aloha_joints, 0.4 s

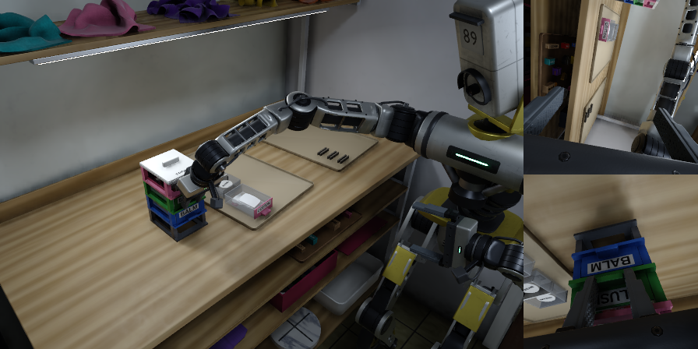R joints 104 41 -120 48 -98 84 -85, 569 -519 119, 1 -51 -86, 100 2 0, 33. L joints 3 20 -21 139 -99 69 -128, 265 -27 146, 0 -99 -17, 0 -17 99, 110. Torso joints 332. Base. Camera 1029 223 738, -59 -61 -53, -72 70 1
[0.057, 0.350, -0.371, 2.425, -1.726, 1.201, -2.237, 1.00, 1.814, 0.720, -2.102, 0.831, -1.718, 1.459, -1.488, 0.30, 0.332, 0.000, 0.000, 0.000]

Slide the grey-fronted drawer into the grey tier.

[0.057, 0.350, -0.370, 2.425, -1.726, 1.201, -2.237, 1.00, 1.825, 0.722, -2.103, 0.845, -1.720, 1.469, -1.482, 0.42, 0.332, 0.000, 0.000, 0.000]
